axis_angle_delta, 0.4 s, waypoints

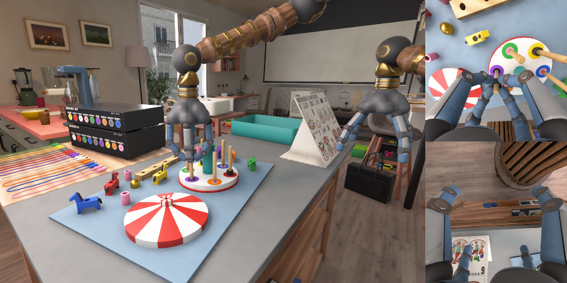R 407 11 130, 0 0 -100, 0 100 0, 195, tips 0 -110 179, 109 0 179, 0 109 179, -109 0 179. L 394 598 108, -1 0 -100, 100 -2 -1, 18, tips 0 19 176, 19 0 175, 0 -18 175, -19 0 176. Base. Camera -259 548 346, 96 -3 -28, -3 -100 0

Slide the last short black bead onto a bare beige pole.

right position: 0.0 0.0 0.0
left position: 0.0 0.0 -5.3; rotation: 0.63 -0.73 -0.26 0.2; gripper: 0.3; thumb: 0.0 -0.5 -0.2; index: -0.7 0.1 -0.3; middle: 0.0 0.7 -0.3; ring: 0.7 0.0 -0.3
base: 0.0 0.0 0.0
